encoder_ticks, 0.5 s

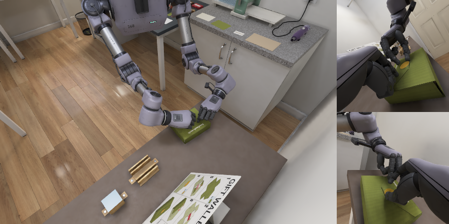R joints 42 -14 67 49 -87 -46, 607 51 60, -14 48 -87, 40 83 39, 12, tips 16 28 124, 22 66 126, 5 44 74, -11 40 66, -27 38 60. L joints 25 2 92 58 -73 -51, 618 105 48, 29 -45 -85, -45 71 -53, 0, tips 21 -44 80, 21 -50 125, 5 -44 75, -11 -40 66, -27 -37 60. Torso joints 443. Base. Camera 1057 -207 765, -59 20 -78, 35 94 -2
2526,1888,2814,2604,1056,1526,12,16,28,124,22,66,126,5,44,74,-11,40,66,-27,38,60,2337,2076,3095,2704,1213,1463,0,21,-44,80,21,-50,125,5,-44,75,-11,-40,66,-27,-37,60,443,0,0,2048

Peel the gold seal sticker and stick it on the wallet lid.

2533,1884,2798,2602,1065,1521,13,14,27,124,22,66,126,5,44,75,-11,40,65,-27,38,60,2337,2076,3095,2704,1213,1463,0,21,-44,81,22,-55,126,5,-43,75,-11,-40,66,-27,-37,60,443,0,0,2048
